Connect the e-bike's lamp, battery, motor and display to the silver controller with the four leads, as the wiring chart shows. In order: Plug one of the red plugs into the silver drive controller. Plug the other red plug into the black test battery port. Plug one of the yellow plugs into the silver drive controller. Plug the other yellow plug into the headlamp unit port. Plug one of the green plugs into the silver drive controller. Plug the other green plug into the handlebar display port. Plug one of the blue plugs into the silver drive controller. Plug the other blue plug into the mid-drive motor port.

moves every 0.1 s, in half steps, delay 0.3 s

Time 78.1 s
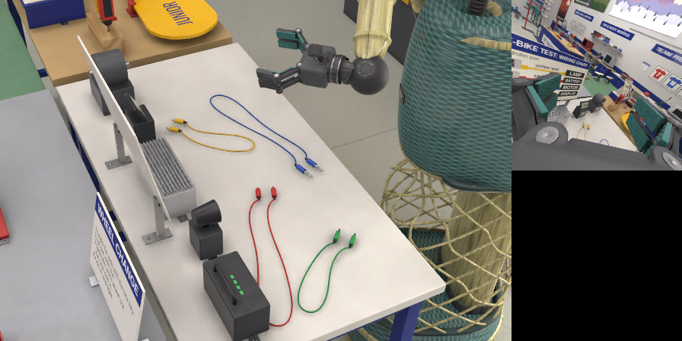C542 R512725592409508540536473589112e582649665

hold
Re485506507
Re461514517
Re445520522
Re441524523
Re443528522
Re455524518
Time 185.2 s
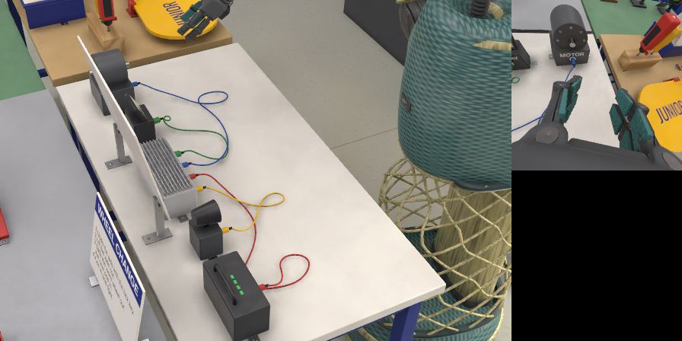C542 R457782719432573507506496600059e572660765

hold
hold
hold
hold
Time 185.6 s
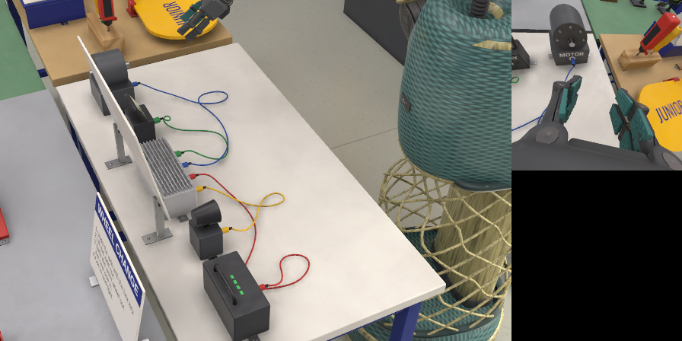C542 R457782719432573507506496600059e572660764

hold
hold
hold
hold
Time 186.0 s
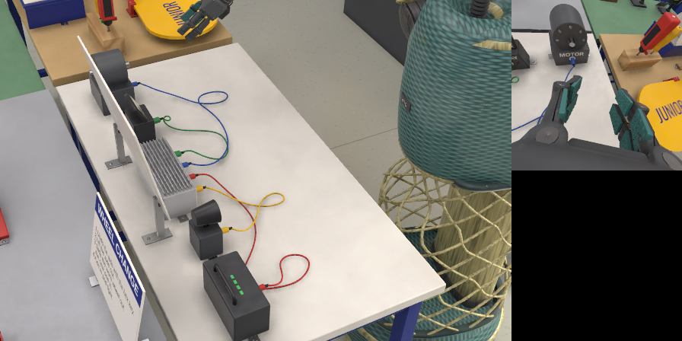C542 R457782719432573507506496600059e572660764

hold
hold
hold
hold
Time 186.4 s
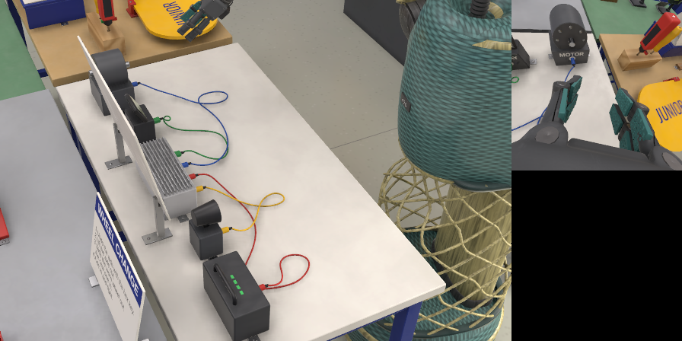C542 R457782719432573507506496600059e572660764

done
